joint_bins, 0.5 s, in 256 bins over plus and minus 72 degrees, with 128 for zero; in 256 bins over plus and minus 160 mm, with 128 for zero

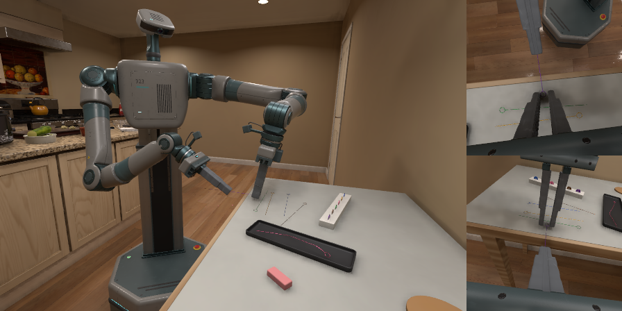R joints 27 -1 -53 108 -160 68 5, 535 240 18, 42 70 -57, 86 -51 0, 0. L joints 76 54 -87 96 -87 81 -81, 586 327 20, -11 -18 -98, -86 51 0, 17. Torso joints 729. Camera 1265 58 304, -94 26 -22, 26 97 2

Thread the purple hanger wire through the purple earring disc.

128 128 128 128 128 128 128 0 128 128 128 128 128 128 128 34 128
